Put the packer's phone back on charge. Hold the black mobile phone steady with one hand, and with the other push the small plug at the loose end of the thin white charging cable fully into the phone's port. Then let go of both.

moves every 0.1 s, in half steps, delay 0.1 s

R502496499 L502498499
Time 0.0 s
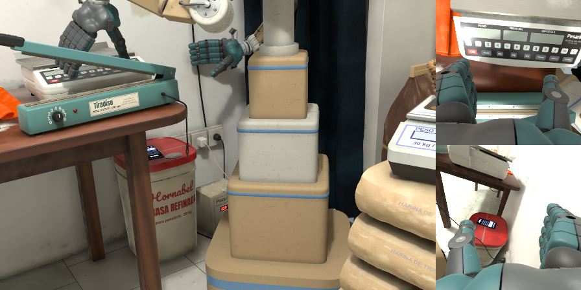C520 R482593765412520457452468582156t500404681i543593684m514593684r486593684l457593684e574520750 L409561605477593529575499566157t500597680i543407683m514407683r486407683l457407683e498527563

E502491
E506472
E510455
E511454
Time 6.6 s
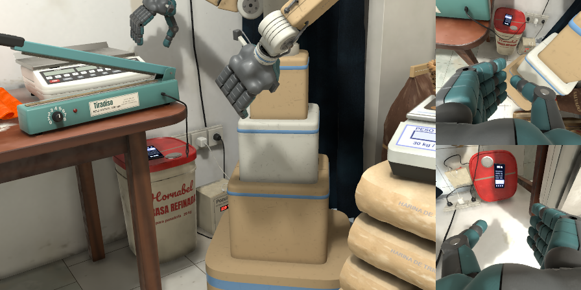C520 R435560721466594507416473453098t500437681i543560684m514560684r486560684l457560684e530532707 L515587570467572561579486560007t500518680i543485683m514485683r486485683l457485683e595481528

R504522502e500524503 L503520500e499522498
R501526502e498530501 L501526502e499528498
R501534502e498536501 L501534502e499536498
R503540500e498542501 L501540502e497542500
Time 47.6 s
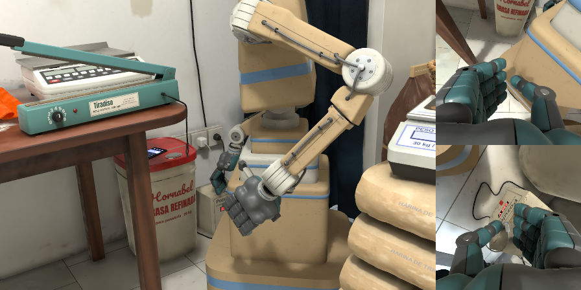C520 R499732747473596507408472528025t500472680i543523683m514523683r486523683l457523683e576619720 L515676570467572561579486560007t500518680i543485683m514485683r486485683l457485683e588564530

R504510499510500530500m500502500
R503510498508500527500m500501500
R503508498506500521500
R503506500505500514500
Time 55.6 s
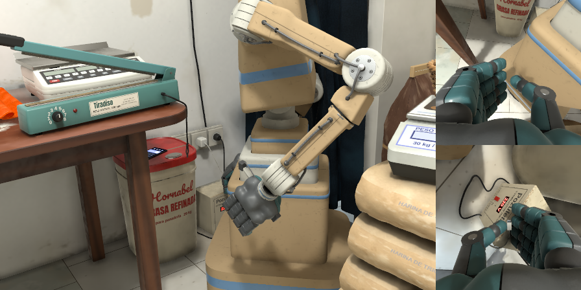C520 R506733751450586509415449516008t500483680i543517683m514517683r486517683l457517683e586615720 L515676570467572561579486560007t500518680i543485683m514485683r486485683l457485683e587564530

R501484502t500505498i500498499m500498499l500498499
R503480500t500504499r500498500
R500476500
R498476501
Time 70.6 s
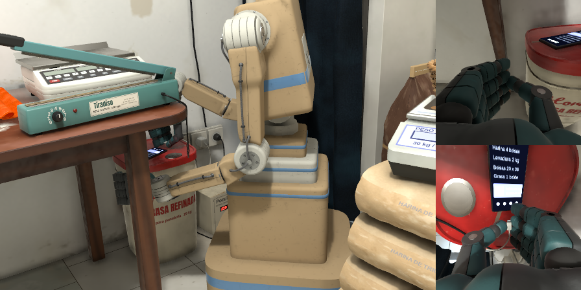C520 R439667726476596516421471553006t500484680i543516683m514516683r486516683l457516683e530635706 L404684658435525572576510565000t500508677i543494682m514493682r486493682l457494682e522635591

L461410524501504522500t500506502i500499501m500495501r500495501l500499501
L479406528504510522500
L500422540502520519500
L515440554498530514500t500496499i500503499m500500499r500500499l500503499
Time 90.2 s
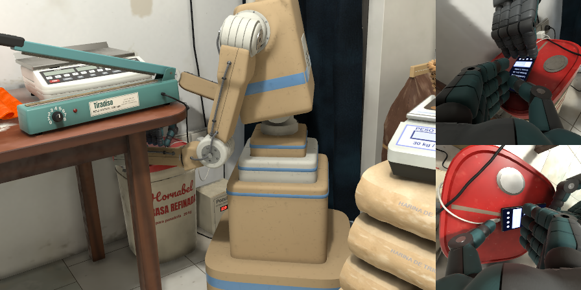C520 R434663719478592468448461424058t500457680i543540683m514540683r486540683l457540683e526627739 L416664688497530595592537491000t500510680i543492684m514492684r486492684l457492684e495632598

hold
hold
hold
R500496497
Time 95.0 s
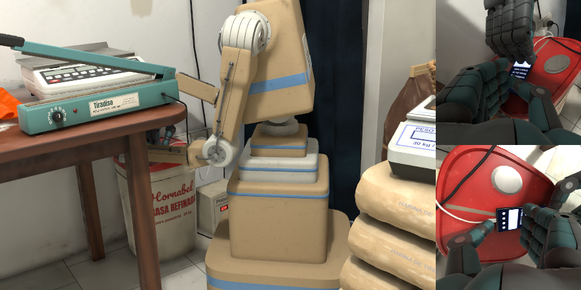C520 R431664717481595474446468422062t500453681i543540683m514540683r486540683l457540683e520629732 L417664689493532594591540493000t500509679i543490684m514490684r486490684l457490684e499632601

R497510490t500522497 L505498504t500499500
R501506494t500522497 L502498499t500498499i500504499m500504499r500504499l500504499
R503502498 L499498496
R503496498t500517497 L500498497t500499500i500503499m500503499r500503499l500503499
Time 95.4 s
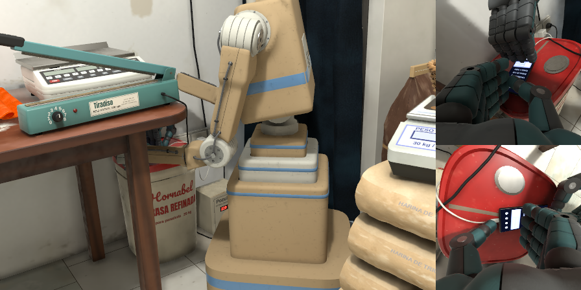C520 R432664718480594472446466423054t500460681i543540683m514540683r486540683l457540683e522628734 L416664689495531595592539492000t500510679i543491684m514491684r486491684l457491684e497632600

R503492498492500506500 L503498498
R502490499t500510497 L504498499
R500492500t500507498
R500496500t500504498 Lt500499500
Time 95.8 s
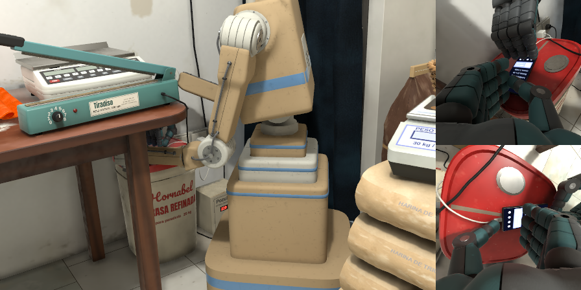C520 R433663719478593469447463424048t500467680i543540683m514540683r486540683l457540683e525628738 L415663688496530595592538492000t500510679i543491684m514491684r486491684l457491684e496632598

R497496500t500501499 L504498502
Rt500499499
Rt500497500
Rt500496500
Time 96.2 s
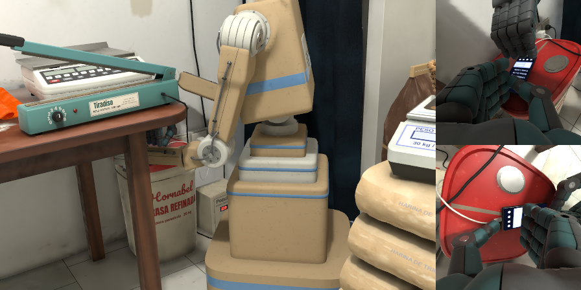C520 R433663719478592469447462424048t500466679i543540683m514540683r486540683l457540683e525627739 L416663688496530595592538491000t500510680i543492683m514492683r486492683l457492683e495632598

R500498497t500495501
Rt500494501
Rt500494501
Rt500495501
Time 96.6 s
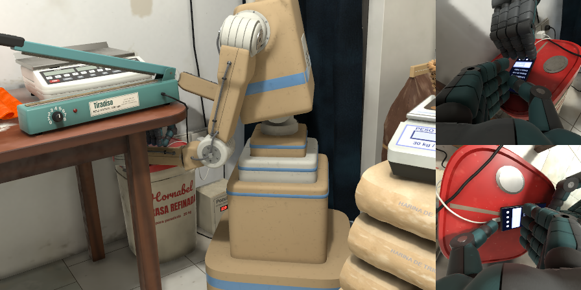C520 R433663719478592468447461424053t500462680i543540683m514540683r486540683l457540683e525627739 L416663688497530595592538491000t500510680i543492683m514492683r486492683l457492683e495632599

Rt500495501
hold
Rt500498500
hold
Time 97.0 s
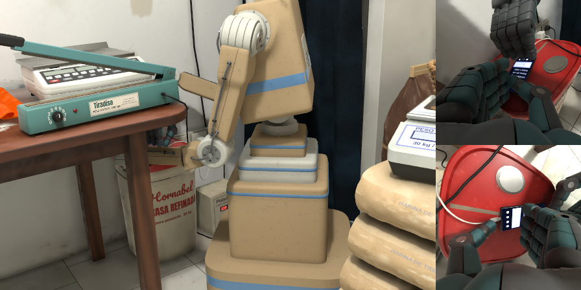C520 R433663719478592468447461424057t500458680i543540683m514540683r486540683l457540683e525627739 L416663688497530595592538491000t500510680i543492683m514492683r486492683l457492683e495632599

Rt500499500
hold
Rt500499500
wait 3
Rt500498500
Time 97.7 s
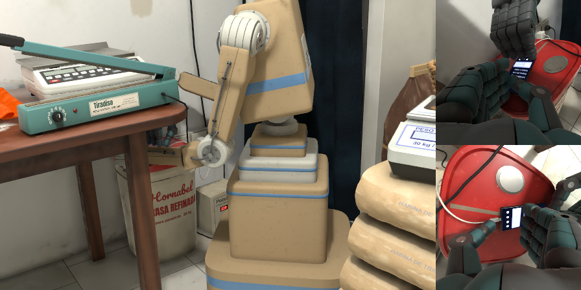C520 R433663719478592468447461424057t500457680i543540683m514540683r486540683l457540683e525627739 L416664688497530595592538491000t500510680i543492683m514492683r486492683l457492683e495632599

hold
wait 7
Rt500499500
hold
hold
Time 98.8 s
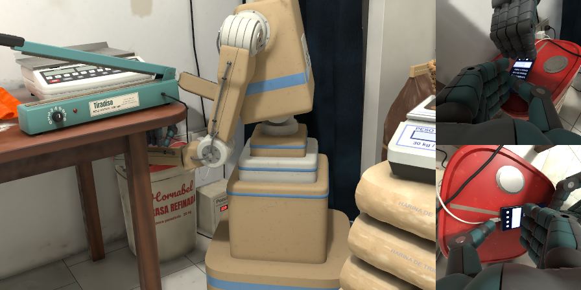C520 R433663719478592468447461424058t500456680i543540683m514540683r486540683l457540683e525627739 L416664688497530595592538491000t500510680i543492683m514492683r486492683l457492683e495632599

hold
hold
Rt500500501
hold
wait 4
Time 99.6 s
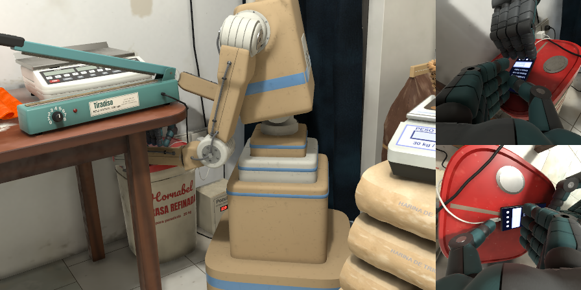C520 R433663719478592468447461424058t500457681i543540683m514540683r486540683l457540683e525627739 L416664688497530595592538491000t500510680i543492683m514492683r486492683l457492683e495632599

hold
Rt500500499
hold
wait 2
Rt500499500
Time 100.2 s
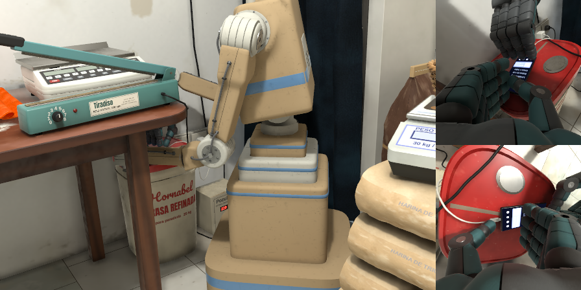C520 R433663719478592468447461424057t500457680i543540683m514540683r486540683l457540683e525627739 L416664688497530595592538491000t500510680i543492683m514492683r486492683l457492683e495632599

hold
hold
hold
hold
hold
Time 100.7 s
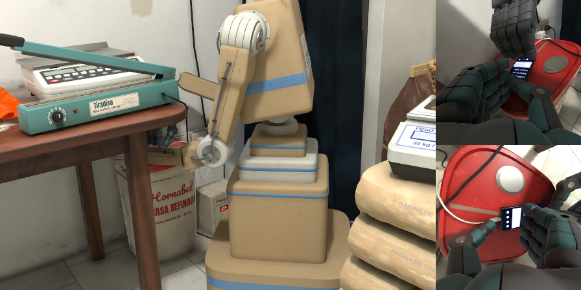C520 R433663719478592468447461424057t500457680i543540683m514540683r486540683l457540683e525627739 L416664688497530595592538491000t500510680i543492683m514492683r486492683l457492683e495632599

hold
hold
hold
hold
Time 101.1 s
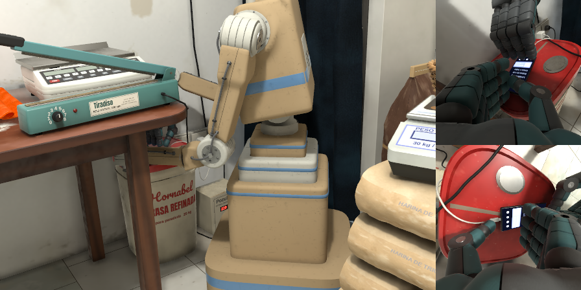C520 R433663719478592468447461424057t500457680i543540683m514540683r486540683l457540683e525627739 L416664688497530595592538491000t500510680i543492683m514492683r486492683l457492683e495632599

hold
R502496499
R504494499t500498501
R509494496
R512496493t500499500
Rt500501500
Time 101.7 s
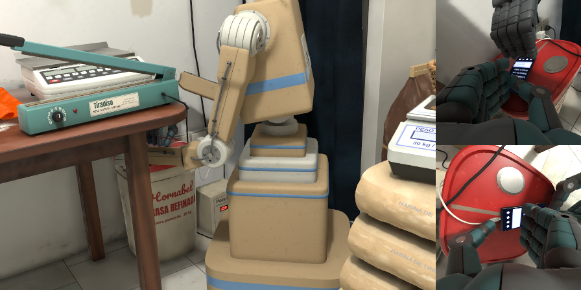C520 R434663719478592468447461424059t500456681i543540683m514540683r486540683l457540683e526627739 L416664688497530595592537491000t500510680i543492683m514492683r486492683l457492683e495632599

R504498499
R500498500
R498498501
hold
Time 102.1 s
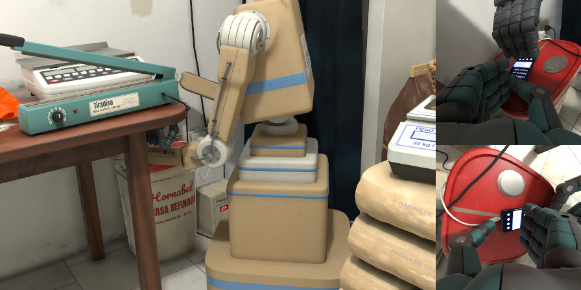C520 R435663719478592468447461424058t500456681i543540683m514540683r486540683l457540683e527628739 L416664688497530595592537491000t500510680i543492683m514492683r486492683l457492683e495632598

R498498501
R498496501
hold
hold
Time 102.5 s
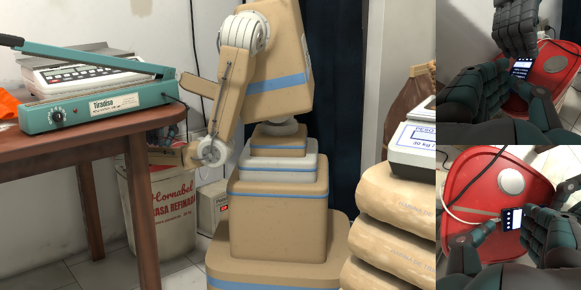C520 R434663719478592468447461424058t500457681i543540683m514540683r486540683l457540683e527627739 L416664688497530595592537491000t500510680i543492683m514492683r486492683l457492683e495632599

hold
hold
hold
hold
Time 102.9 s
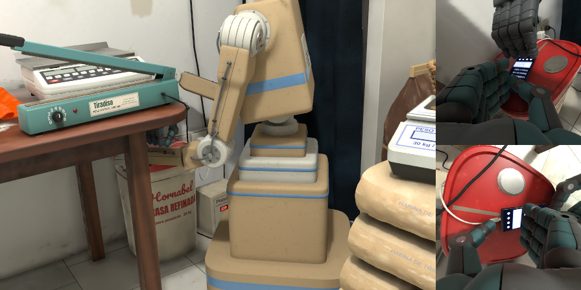C520 R434663719478592468447461424058t500457681i543540683m514540683r486540683l457540683e527627739 L416664688497530595592537491000t500510680i543492683m514492683r486492683l457492683e495632598

hold
hold
hold
R500498500
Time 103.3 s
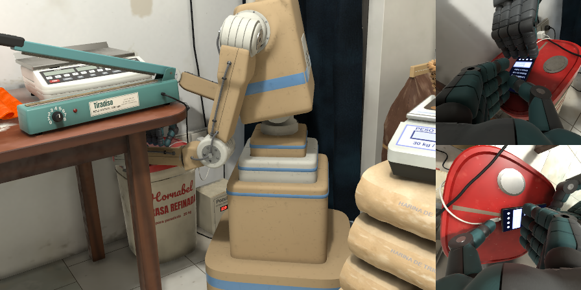C520 R434663719478592468447461424058t500457681i543540683m514540683r486540683l457540683e527627739 L416664688497530595592537491000t500510680i543492683m514492683r486492683l457492683e495632598

hold
R500498503
R498496504
R497496502
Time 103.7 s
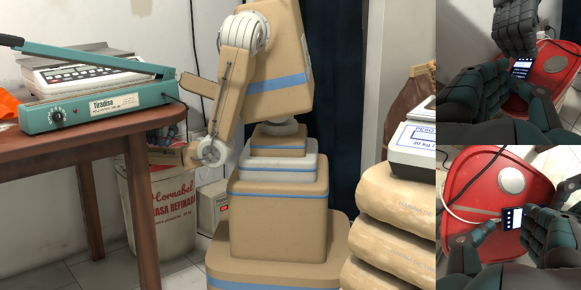C520 R434663720478592468447461424057t500457681i543540683m514540683r486540683l457540683e526627740 L416664688497530595592537491000t500510680i543492683m514492683r486492683l457492683e495632599

hold
R499496498
hold
hold
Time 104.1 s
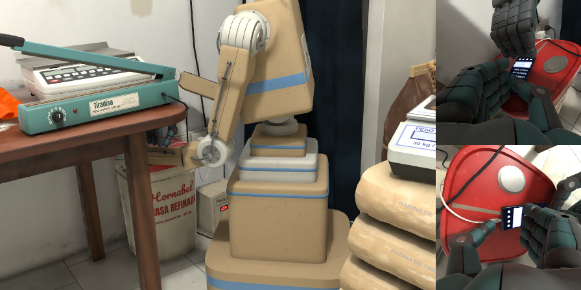C520 R433663720478592468447461424058t500457681i543540683m514540683r486540683l457540683e526627740 L416664688497530595592537491000t500510680i543492683m514492683r486492683l457492683e495632599

hold
hold
hold
hold
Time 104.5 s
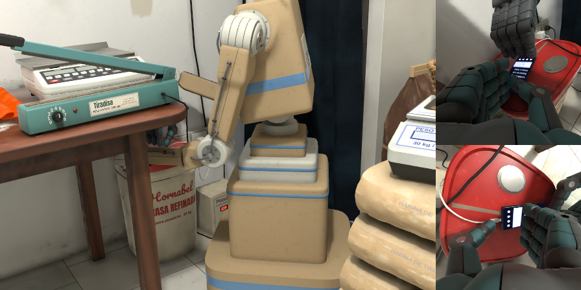C520 R433663720478592468447461424058t500457681i543540683m514540683r486540683l457540683e526627740 L416664688497530595592537491000t500510680i543492683m514492683r486492683l457492683e495632598

hold
hold
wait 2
R500496500
hold
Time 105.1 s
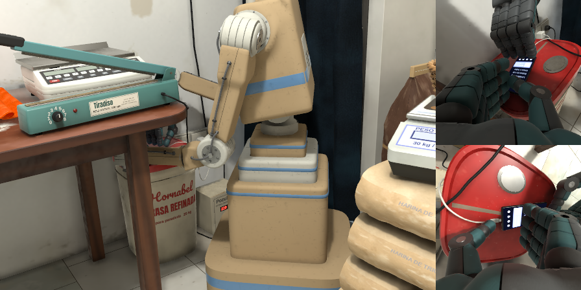C520 R433663720478592468447461424058t500457681i543540683m514540683r486540683l457540683e526627740 L416664688497530595592537491000t500510680i543492683m514492683r486492683l457492683e495632598

hold
hold
hold
hold
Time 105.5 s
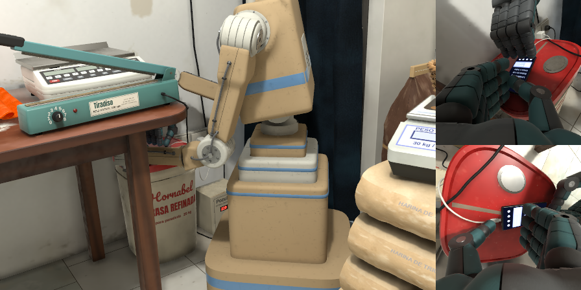C520 R433663720478592468447461424058t500457681i543540683m514540683r486540683l457540683e526627740 L416664688497530595592537491000t500510680i543492683m514492683r486492683l457492683e495632598

hold
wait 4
R500496497
R499496496
R498496494
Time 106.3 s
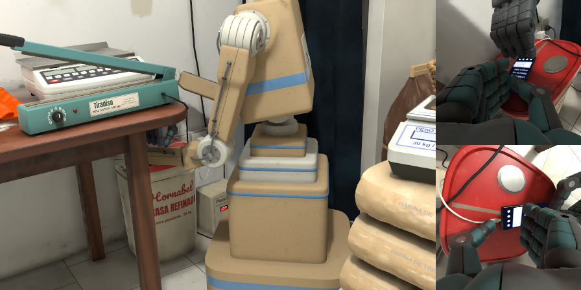C520 R433663720478592468447461424058t500457681i543540683m514540683r486540683l457540683e526627740 L416664688497530595592537491000t500510680i543492683m514492683r486492683l457492683e495632598

R496498495
R496498495
hold
hold
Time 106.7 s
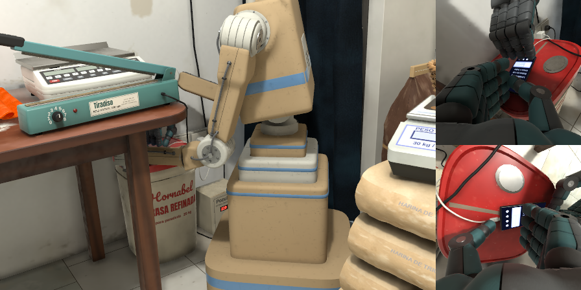C520 R432663719478592468447461424058t500457681i543540683m514540683r486540683l457540683e525627739 L416664688497530595592537491000t500510680i543492683m514492683r486492683l457492683e495632598

hold
hold
hold
R502496499
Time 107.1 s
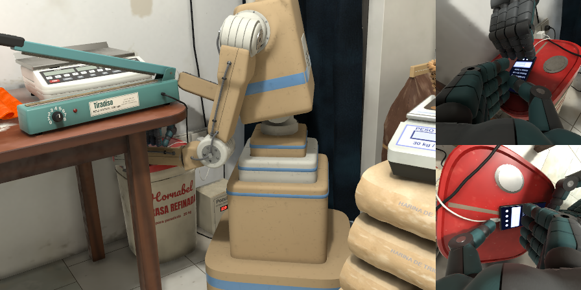C520 R432663719478592468447461424058t500457681i543540683m514540683r486540683l457540683e525627739 L416664688497530595592537491000t500510680i543492683m514492683r486492683l457492683e495632598

hold
hold
hold
hold
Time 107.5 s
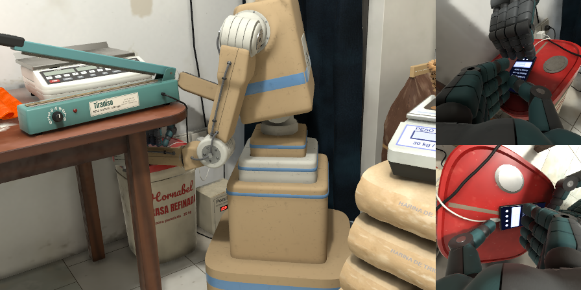C520 R432663719478592468447461424058t500457681i543540683m514540683r486540683l457540683e525627739 L416664688497530595592537491000t500510680i543492683m514492683r486492683l457492683e495632598

R502496499
R500496497
R499496496
R498496494t500499499
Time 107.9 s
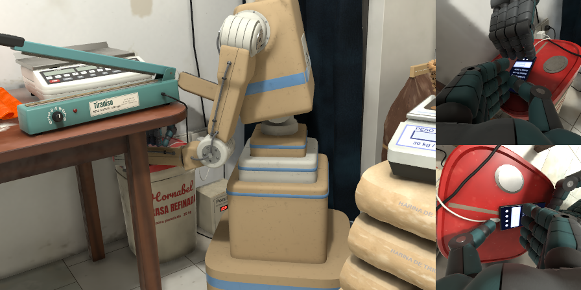C520 R432663719478592468447461424058t500457681i543540683m514540683r486540683l457540683e525627739 L416664688497530595592537491000t500510680i543492683m514492683r486492683l457492683e495632598

R498496494
R500496493
R500496493
R501496492t500501500
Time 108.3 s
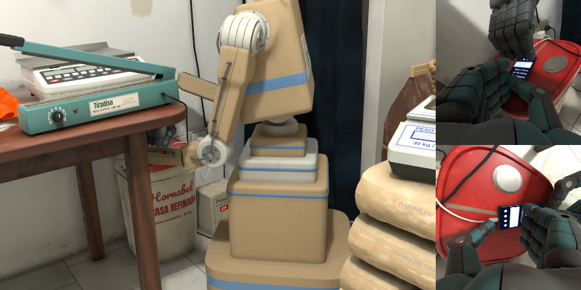C520 R432663718478592468447461424059t500455680i543540683m514540683r486540683l457540683e524627738 L416664688497530595592537491000t500510680i543492683m514492683r486492683l457492683e495632598

R501496492t500502500
hold
Rt500504500
hold
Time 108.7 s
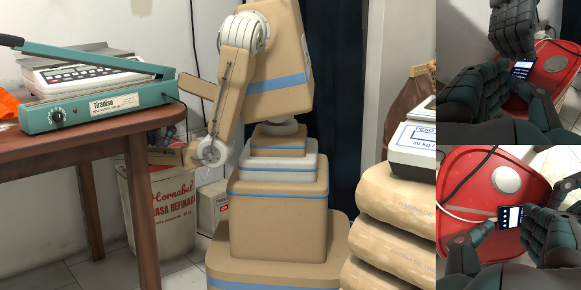C520 R432663717478592469447462424060t500454680i543540683m514540683r486540683l457540683e524628737 L416664688497530595592538491000t500510680i543492683m514492683r486492683l457492683e495632598

hold
Rt500505500
hold
Rt500505500
Rt500506500
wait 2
R500498497
R502500496t500506500
R502502496
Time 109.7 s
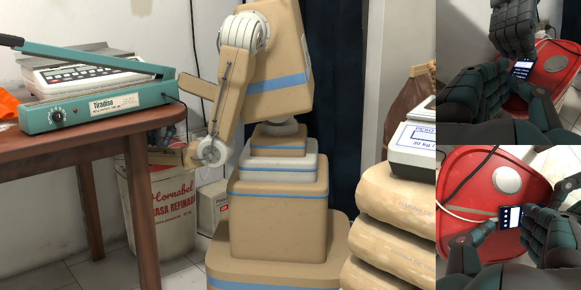C520 R432663717478592469447462424058t500456681i543540683m514540683r486540683l457540683e524628737 L416664688497530595592538491000t500510680i543492683m514492683r486492683l457492683e495632598

R501504494
R500504493 L504498502
R497504490 L505498504
R495506486t500504500 L506498505
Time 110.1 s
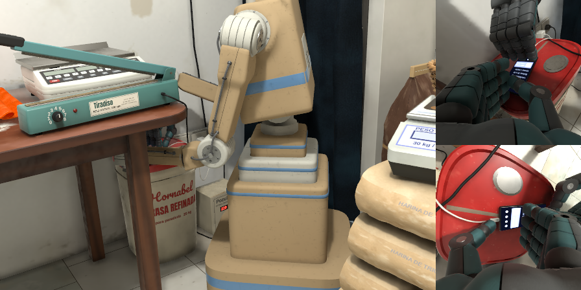C520 R432664717478593470447463424057t500458681i543540683m514540683r486540683l457540683e524628736 L416664688496530595592538491000t500510680i543492683m514492683r486492683l457492683e495632598

R494508485 L509498508
R492508483 L510498510
R492510483 L511498512
R491510482 L512498513
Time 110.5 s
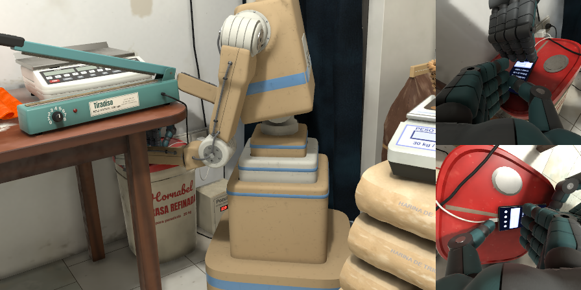C520 R432664717479593471447465423059t500455681i543540683m514540683r486540683l457540683e523628734 L416664688495531595592539492000t500510680i543491684m514491684r486491684l457491684e496632599

R491512482 L514500515
Rt500508499
Rt500510499
hold
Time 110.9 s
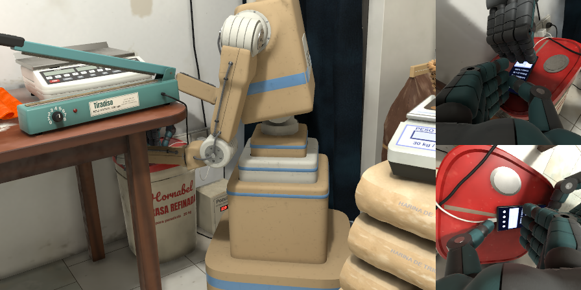C520 R431664716480594473446466423062t500453680i543540683m514540683r486540683l457540683e521629733 L416664688495531595592539492000t500510680i543491684m514491684r486491684l457491684e497632599

Rt500511499
Rt500512499
R497508490 L507498510
R501504494t500513499 L505498506
R503500498t500513500 L504498502
R504498499t500513500 L503496500
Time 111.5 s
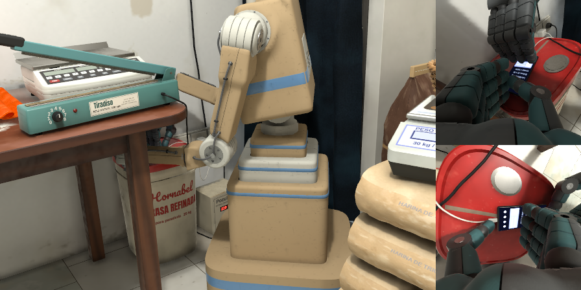C520 R432664717480594472446465423059t500455680i543540683m514540683r486540683l457540683e522629734 L416664688495531595592539492000t500510680i543491684m514491684r486491684l457491684e496632599

R506496501 L502496499
R504496502 L502496499
R504496502t500507499 L502496499
R504494502t500505499 L502494499502500499500
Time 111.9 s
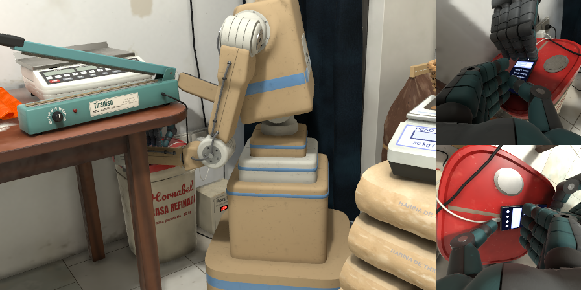C520 R433664718478593469447463424053t500462681i543540683m514540683r486540683l457540683e525628737 L416664688496530595592538492000t500510680i543492683m514492683r486492683l457492683e495632598

R504486502t500503499 L498478507503494498500
R503476500t500500499 L493460510508488497500i500501500m500501500r500501500l500501500
R502470499500506500500t500496500 L483462500510480497500t500502500i500499500m500499500r500499500l500499500
R500470497500512497500t500493500 L475476486513474498500t500506500i500495500m500495500r500495500l500495500
